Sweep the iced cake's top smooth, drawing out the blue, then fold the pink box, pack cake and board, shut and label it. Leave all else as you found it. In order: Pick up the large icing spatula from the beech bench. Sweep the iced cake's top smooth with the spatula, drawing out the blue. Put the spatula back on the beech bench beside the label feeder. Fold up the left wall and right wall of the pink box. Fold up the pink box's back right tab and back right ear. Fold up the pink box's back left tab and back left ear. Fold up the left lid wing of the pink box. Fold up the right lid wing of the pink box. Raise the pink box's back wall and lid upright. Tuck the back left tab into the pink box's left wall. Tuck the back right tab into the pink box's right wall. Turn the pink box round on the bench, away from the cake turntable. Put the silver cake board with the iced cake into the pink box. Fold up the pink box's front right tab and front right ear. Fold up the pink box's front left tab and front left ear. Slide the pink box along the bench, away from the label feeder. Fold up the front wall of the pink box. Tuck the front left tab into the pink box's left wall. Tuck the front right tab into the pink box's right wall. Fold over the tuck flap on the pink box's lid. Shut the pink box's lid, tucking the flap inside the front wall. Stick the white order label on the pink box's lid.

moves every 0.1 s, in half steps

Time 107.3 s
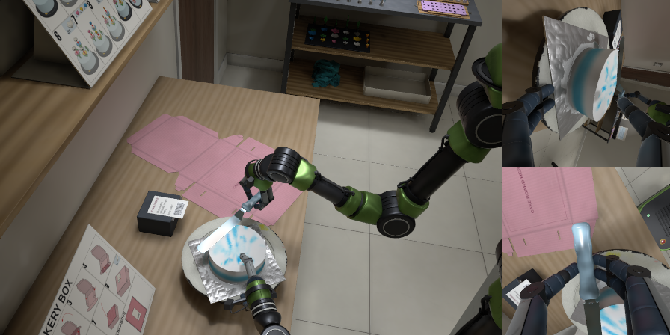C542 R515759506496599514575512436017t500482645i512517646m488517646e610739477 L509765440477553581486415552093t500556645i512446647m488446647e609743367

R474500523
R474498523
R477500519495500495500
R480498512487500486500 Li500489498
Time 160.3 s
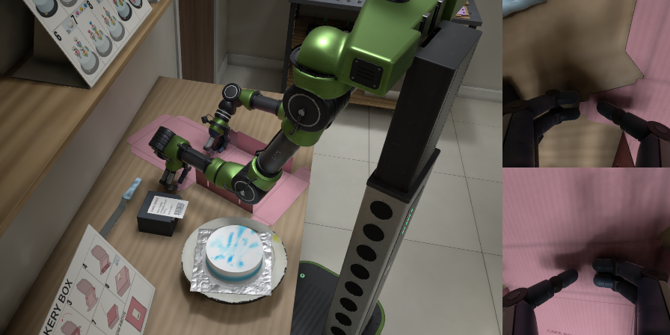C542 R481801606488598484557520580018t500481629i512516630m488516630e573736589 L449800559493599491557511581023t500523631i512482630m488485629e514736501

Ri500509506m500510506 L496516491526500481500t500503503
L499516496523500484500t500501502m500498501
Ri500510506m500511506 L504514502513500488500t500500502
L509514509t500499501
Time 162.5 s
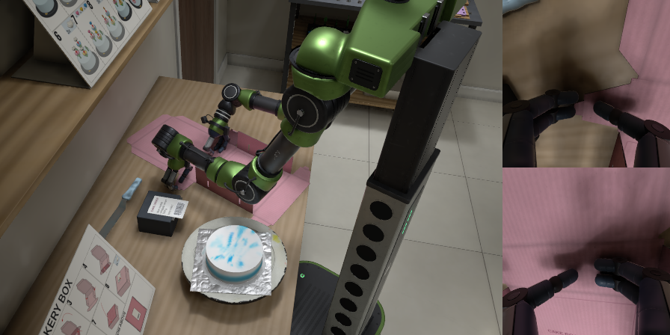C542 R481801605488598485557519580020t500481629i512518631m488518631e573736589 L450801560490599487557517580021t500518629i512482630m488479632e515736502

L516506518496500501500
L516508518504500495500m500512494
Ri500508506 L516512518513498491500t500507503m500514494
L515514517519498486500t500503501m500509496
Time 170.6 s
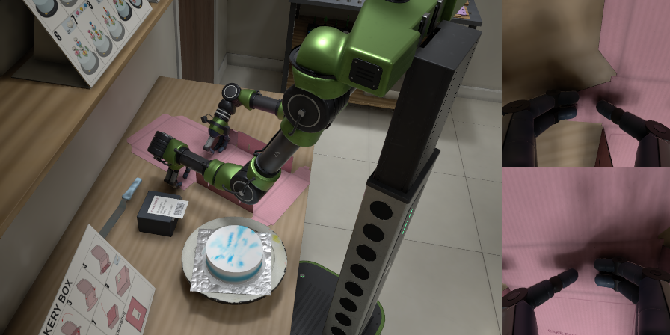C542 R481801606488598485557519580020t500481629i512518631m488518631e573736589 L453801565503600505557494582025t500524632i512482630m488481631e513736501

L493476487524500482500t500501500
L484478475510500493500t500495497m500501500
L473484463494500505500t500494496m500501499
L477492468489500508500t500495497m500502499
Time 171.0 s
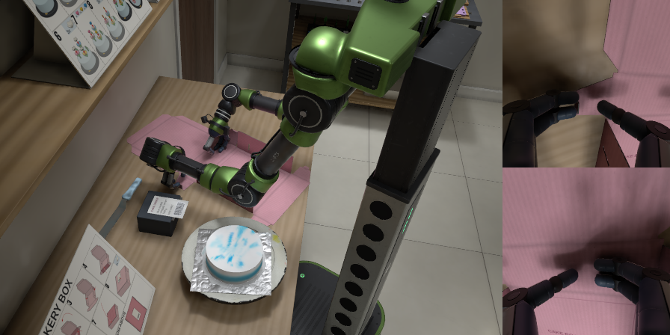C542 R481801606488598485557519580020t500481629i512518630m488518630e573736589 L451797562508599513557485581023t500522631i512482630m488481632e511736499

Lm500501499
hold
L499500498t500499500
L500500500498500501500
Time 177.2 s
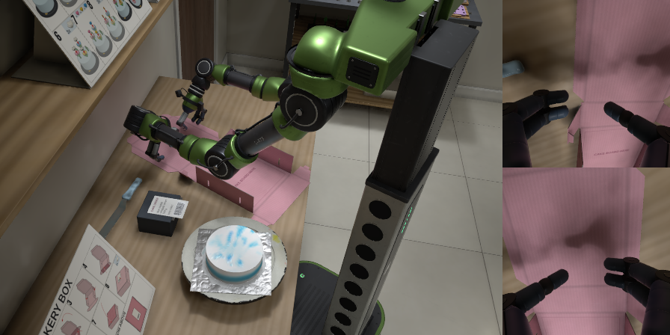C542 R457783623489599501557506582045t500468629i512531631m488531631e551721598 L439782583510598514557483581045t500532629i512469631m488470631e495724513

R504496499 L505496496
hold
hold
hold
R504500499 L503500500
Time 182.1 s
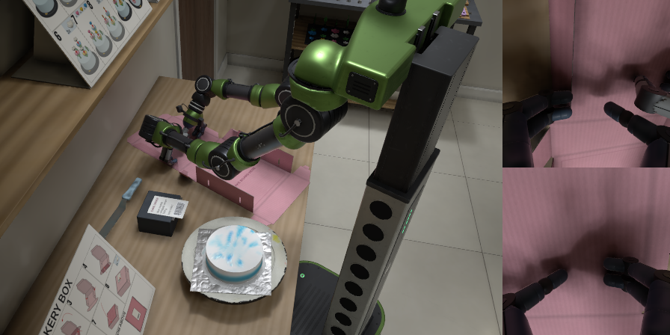C542 R457801624489599503557504582045t500467630i512530631m488529630e548725600 L448798595511598517556480580041t500532629i512474631m488474631e497730518

Rm500510508 L509522513i500493502m500493502
Rm500511508 L506520508496500501500i500494501
L504518505491500504500i500494501m500494501
Rm500511508 L505526504481502511500
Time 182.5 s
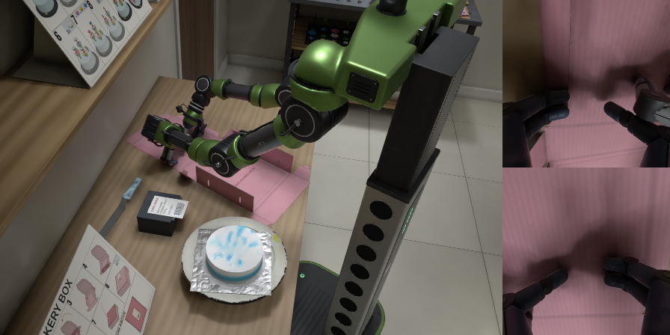C542 R457801623489599504557503582045t500468630i512530631m488530630e548725600 L448800596509599514556483581044t500532629i512471630m488471630e497729520

Rm500511508 L504530502476502518500
L503528500479500515500m500495503
Rm500511508 Li500495504m500494504
L502522499i500495504
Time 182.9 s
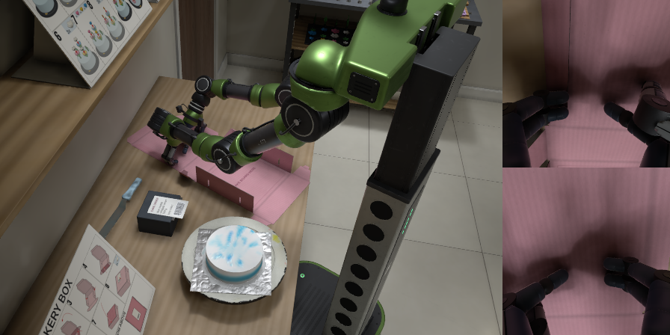C542 R457801623489599504557503582045t500468630i512530631m488530630e547724600 L448801597501600503557497582044t500532629i512470629m488470629e498728523

Rm500512509 Li500494504
Lm500494505
Li500494505
hold
Rm500513509 Lm500494506
R515510497490500497500 Li500494506
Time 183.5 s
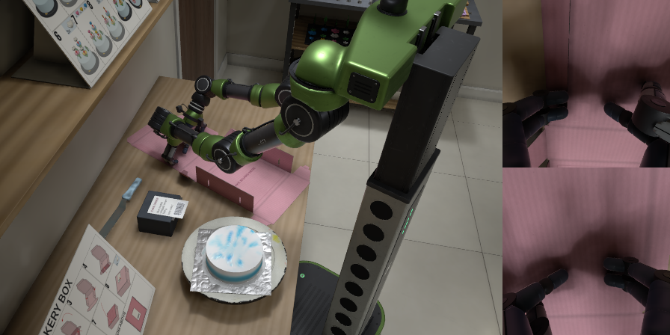C542 R457801623489599504557503582045t500468630i512530631m488530630e547724600 L448801597501600502557498582045t500532629i512470629m488470629e499728523

R530480493481500491500m500513508 Lm500493506
R551462512476500490500
R566452551476500498500 Li500493506m500493506
R578466577479500505500m500498497 Lm500493506
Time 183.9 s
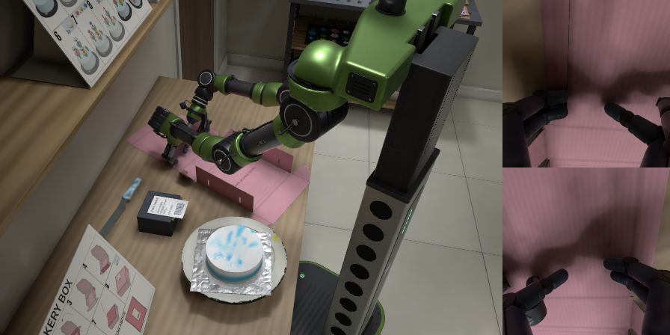C542 R463797625494600494557509581051t500468630i512530631m488542638e551726602 L448801597500600502557498582046t500532629i512470630m488470630e499729523

R590500580480498510500m500492495
R579530561483500510500m500490494
R549544536m500493495
R518540512495500504500
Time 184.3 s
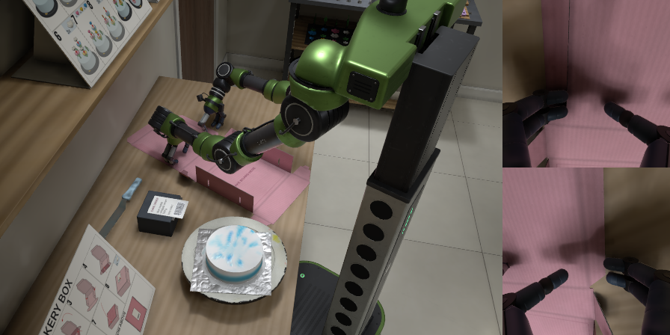C542 R476798636488598484557520580046t500468630i512530631m488533632e559730608 L448801597500600502557498582046t500532629i512469631m488469631e499728523

R499524496m500498499
R492510489
R491506484i500501500
R491506487
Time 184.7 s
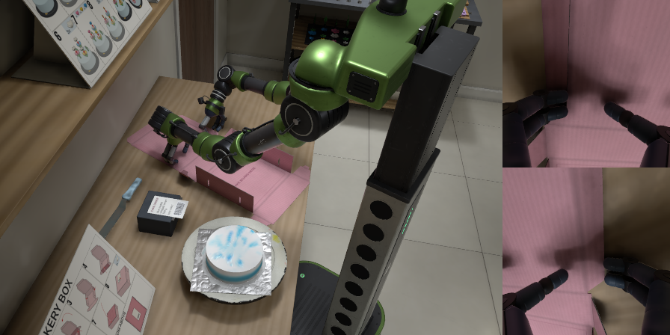C542 R476801635488598484556521580045t500468630i512530631m488531630e559729608 L448801597500600502557498582046t500532629i512469631m488469631e499728523

R493506490
R494504492497500500500
R495504494495500504500m500498500
R495500494489500508500i500498500
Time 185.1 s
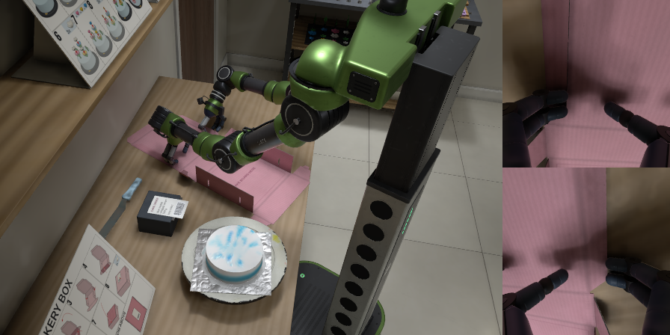C542 R475801635488598483556521580048t500468630i512533631m488533631e558729608 L449801597500600502557498582046t500532629i512469631m488469631e499728523

R496494495481500514500m500497500
R496490495473500517500i500497500m500496500
R498486497470498520500i500496500m500495500
R496486495473498517500i500495500m500494500
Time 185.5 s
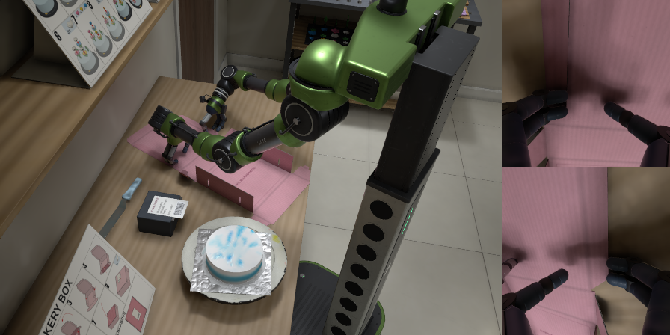C542 R475799635479594471554535576049t500468630i512534631m488534631e559728611 L449801597500600501556499583046t500532629i512469631m488469631e499728523

R496486495479500515500i500494499m500493499 Lm500495505
R496486491487500509500i500493499m500492499 Li500495504
R495488489492500506500i500492498m500491498
R493490487i500491498m500490498
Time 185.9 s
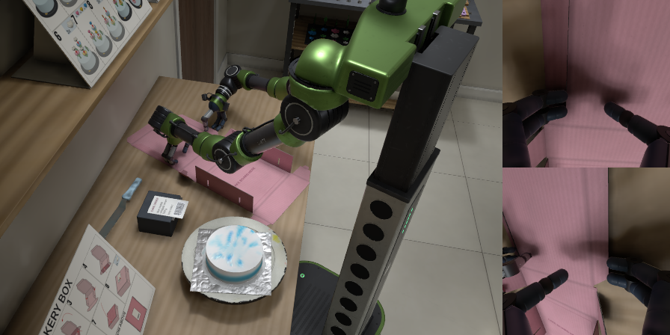C542 R475797635473589463551546573049t500468630i512534632m488534632e559727614 L448801597500600501556499583047t500532629i512468631m488468631e499728523

R491492484i500490497m500490497 Lm500496505
R489494481502500496500m500489497 Li500496504
R486498478510500493500i500490497m500489497 Lm500497505
R486502481516500488500i500501500m500499500 Li500497504
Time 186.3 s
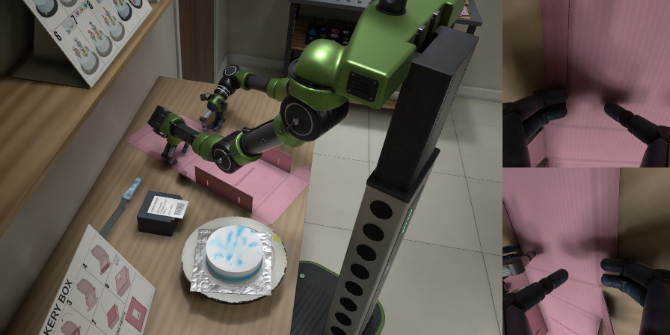C542 R474796632474590464552544573040t500468630i512525629m488525629e559728612 L448800597500600501557499582046t500532629i512469631m488469631e499728523

R486506481523500484500i500504501m500505501
R482506478526500481500i500505502
R482508476529500479500 Lm500496504
R481506474524500482500
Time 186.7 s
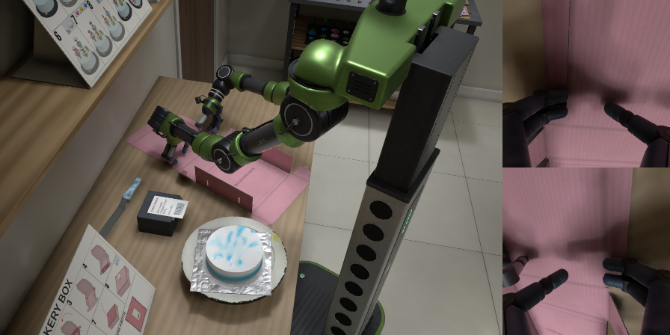C542 R472797629484596477555528578044t500468630i512529631m488529630e558730606 L448801597500600501557499582046t500532629i512469631m488469631e499728523

R481506474i500501500
R481506477
R484510482
R487514482 Lm500497504
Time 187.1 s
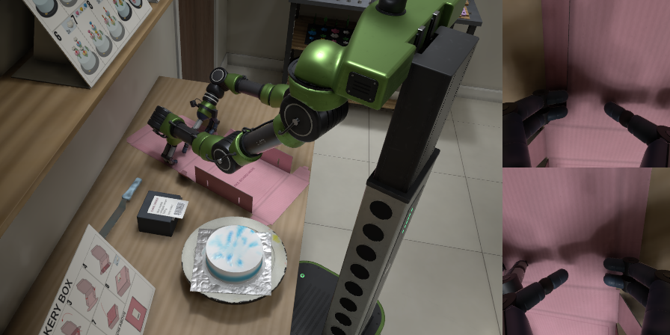C542 R469798626488598483556521580045t500468630i512530631m488530630e556730603 L448801597500600502557498582046t500532629i512469631m488469631e499728523

R489518485
R493518490502500499500
R495518494505500496500
R496516495510500493500 Li500496504
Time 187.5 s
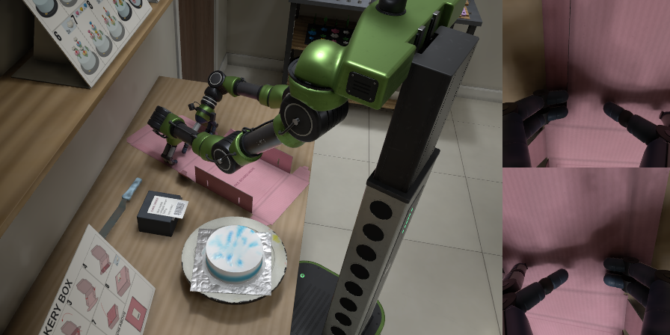C542 R468800624489598484556520580045t500468630i512530630m488530630e555729603 L448801597500600501557499582044t500530629i512470630m488469630e499728523

R496516495515500489500t500501499
R496516495516500488500
Rm500501501 Lt500504500
Ri500501501 Lt500506500i500493505m500494506
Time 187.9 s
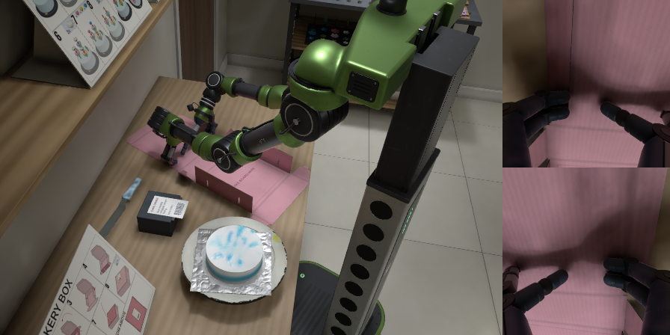C542 R467801624491599489557514581045t500468629i512530630m488530630e554729602 L447801596500600501556499583038t500527629i512472629m488472629e498728523

Lt500508500i500492506
Lm500492507
Lt500509500i500491506
Rt500502500m500501500 Lt500510500i500490506m500491507
hold
R501508494505500494500 Lt500510500i500489507m500490508
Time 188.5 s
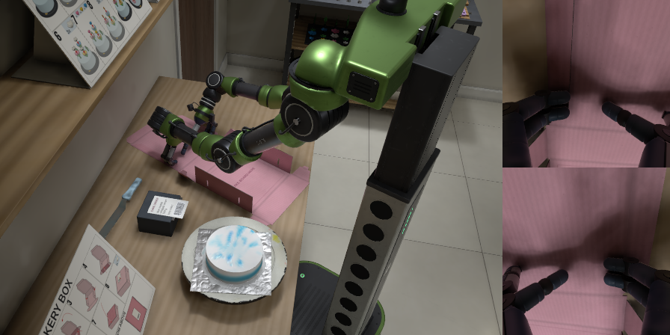C542 R467801624491599489556515581045t500468629i512530631m488530631e554729602 L447801596500600500556500583040t500529630i512472629m488472629e498728523

R504480499499500498500t500501501i500501500 Li500488507
R511448509491500504500t500501501 Lt500509499m500489508
R531434539491500504500 Li500489506
R548436569t500499500i500499500 Lt500499500
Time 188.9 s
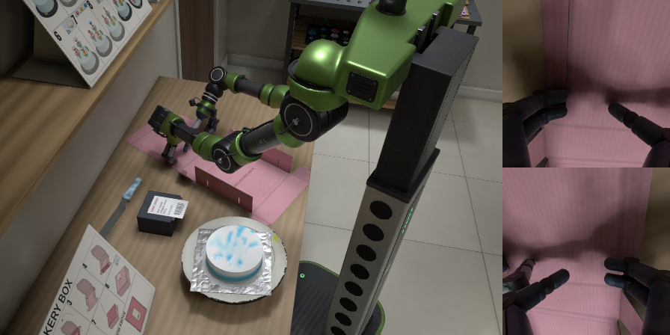C542 R469794626488598484556520581044t500469630i512531631m488531631e557731603 L448800597500600501557499582052t500537629i512468631m488468631e499728523

R544462564 Lt500496500
R528482539 Lt500495500m500493505
Li500493504m500494505
hold
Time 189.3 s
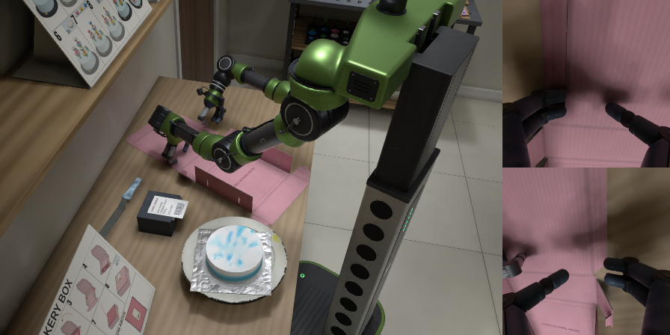C542 R475789634488598483556521580044t500469630i512530631m488531631e560731606 L448800597500600501557499582049t500533629i512467631m488467631e499728523

Li500494504m500495504
Lm500496504
Li500495504
Lm500496504
Lm500497504
R497502500 Li500496503
R494504499 Lm500497504
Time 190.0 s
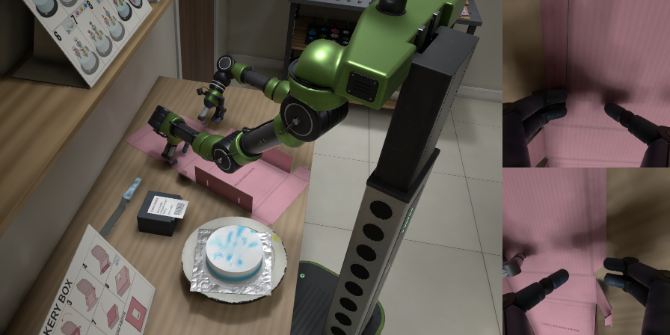C542 R475789634488598484556520580045t500469630i512530631m488531631e560731606 L448800597500600501557499582047t500532629i512468631m488468631e499728523

Li500496503m500497504
Lm500497504
Li500496503m500498504
hold
Li500497504
hold
R501516504 Lm500498504
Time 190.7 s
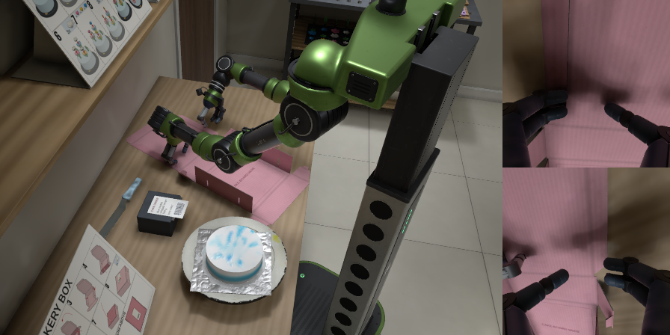C542 R475789634488598484556520580045t500469630i512530631m488531631e560731606 L448801597500600502557499582046t500532629i512469630m488469630e499728523

R505546514497502500500
R507566517
R505566514
R501550504
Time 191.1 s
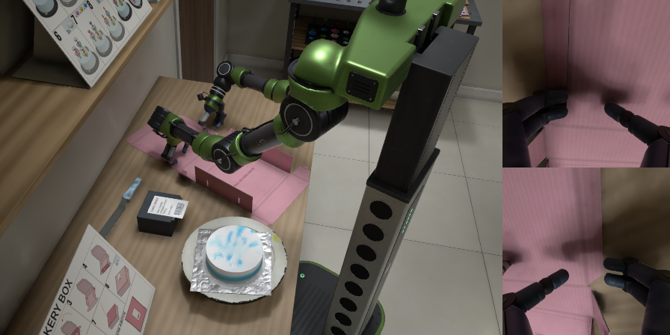C542 R476798636488598482557521580045t500469630i512530631m488531631e558729609 L448801597500600502557498582046t500532629i512469630m488469630e499728523

R496530495
R493512490 Lm500498504
R491508487
R491506487i500501501
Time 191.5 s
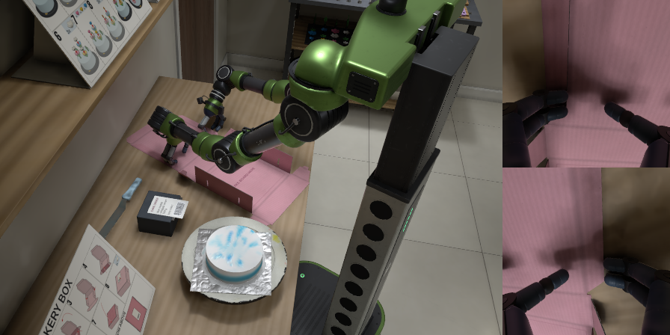C542 R475801636488598483557521580044t500469630i512530630m488531630e557728609 L448801597500600502557498582046t500532629i512469631m488469630e499728523

R492506489m500500501
R493506490498500501500
R497504492495500504500
R497500492489500508500m500498501
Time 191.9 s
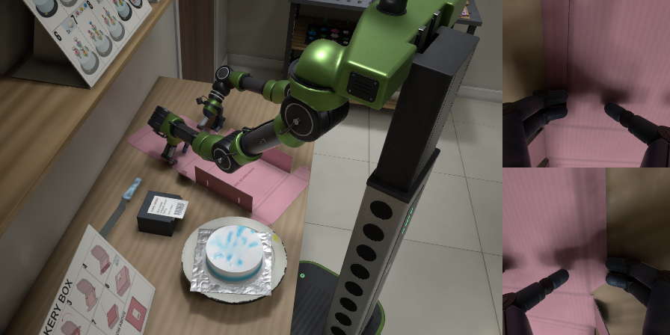C542 R474801635488598483557521579047t500469630i512532630m488533630e557728608 L448801597500600502557499582046t500532629i512469631m488469630e499728523

R498496494481500514500
R499492496474500519500m500496501 Li500497503
R499490496470500520500i500496500m500495500 Lm500499504
R499488496471498518500i500495500
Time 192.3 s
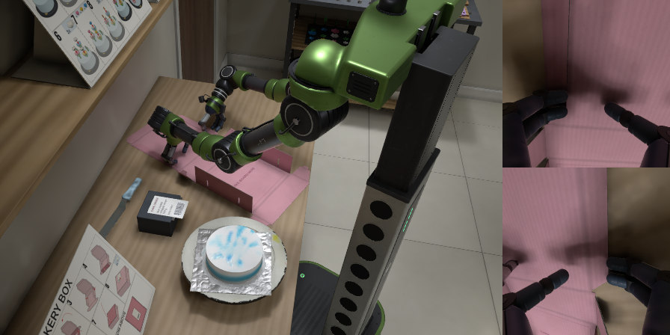C542 R474799635480594472555535576048t500469630i512534632m488534632e558727611 L448801597500600502557499582046t500532629i512469630m488469630e499728523

R498488494476498515500i500494499m500493499
R497488492484500512500 Li500498504
R495488489i500492498m500492498
R493490487m500491498
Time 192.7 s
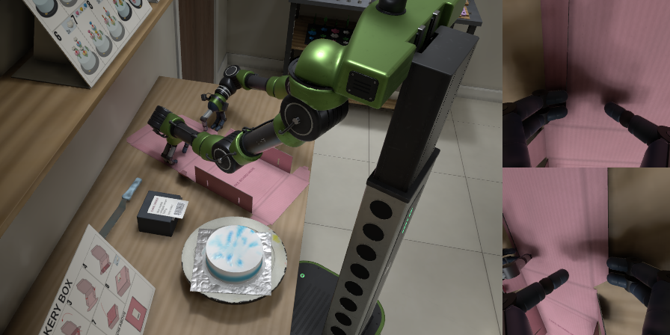C542 R474797635473589463552546572049t500469630i512534632m488535632e558726614 L448801597500600501557499582046t500532629i512469630m488469630e499728523

R491492484i500491498m500490498
R489494481500498497500i500490497m500489497
R485498476508498494500 Li500499504
R481500474515498489500i500489497m500488496
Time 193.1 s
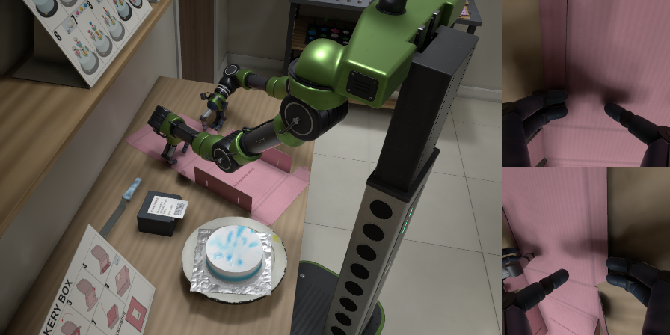C542 R474796634474590464552545573048t500469630i512533631m488533631e559726613 L448801597500600501557499582047t500532629i512468631m488468631e499728523

R479504468521500485500 Lm500500503
R477508465524500482500i500490498m500489497 Li500500503m500501503
R476512460526500481500i500490498m500489498
R474516457523500484500 Li500502502m500503502
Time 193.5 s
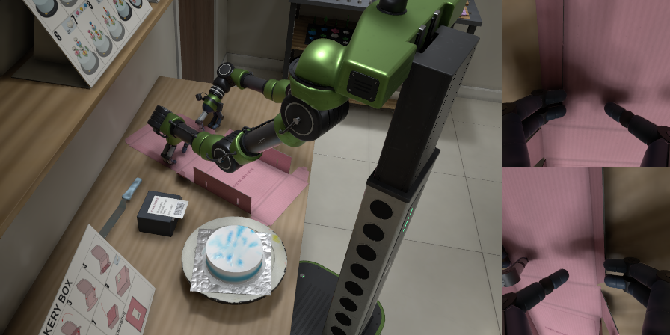C542 R472795632483596477556529578042t500469630i512528627m488528627e558729608 L448800597499600502557499582048t500532629i512467632m488467631e499728523

R475520459i500494502 Lm500504502
R481522467505500494500m500499503 Li500503501
R487520475i500504505m500503504 Lm500503502
R490520480i500507505m500506504
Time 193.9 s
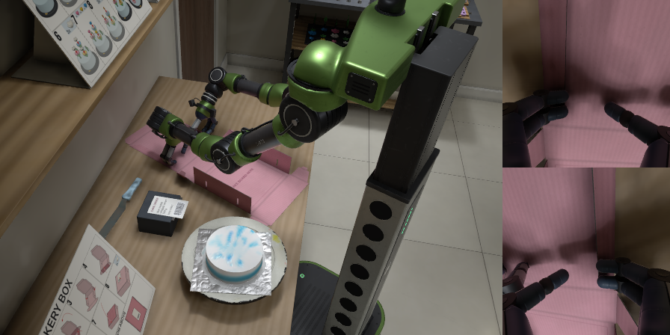C542 R467798626488598483557521580035t500469630i512521628m488521628e555729604 L447801596500600502557499582046t500532629i512470630m488470630e499728523

R493520483i500508504m500507504
R495522486502500499500i500509503m500507503
R497520492503500498500i500509503m500507503 Lm500502503
R496518495508500494500i500508502m500507502
